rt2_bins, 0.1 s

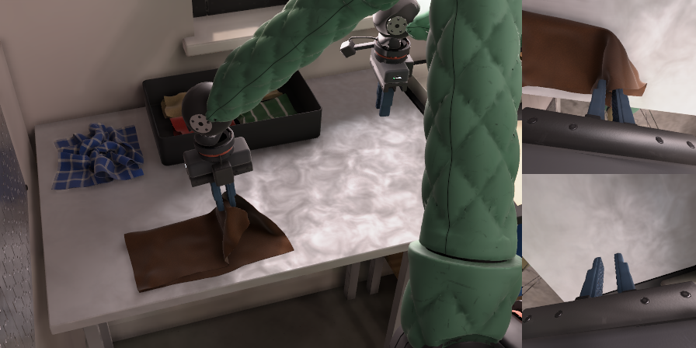R 745 166 143, 0 0 -100, 100 3 0, 18. L 533 505 101, -2 -10 -99, 21 -97 9, 11. Camera -356 519 943, 75 -7 -66, -9 -100 0

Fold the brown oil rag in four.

0 128 128 128 128 128 128 214 130 122 124 131 129 128 237
